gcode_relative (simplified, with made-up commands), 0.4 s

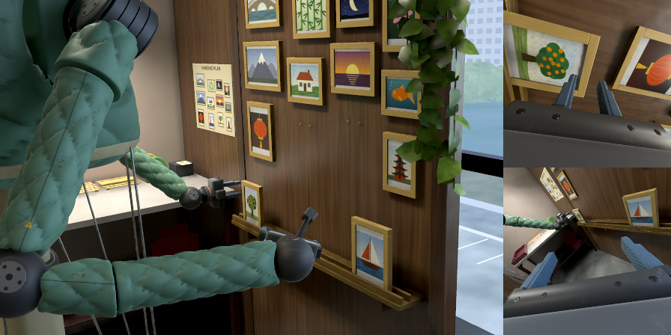R 369 -403 308, 63 76 -16, 71 -64 -30, 110. L 823 435 179, 99 -12 0, 0 0 100, 36. Base. Camera -427 -1338 765, 58 78 -23, 79 -61 -5

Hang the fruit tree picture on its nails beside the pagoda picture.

T1 G91 G1 X0.4 Y-0.1 Z-0.2
T2 G91 G1 X41.7 Y-5.0 Z-0.5
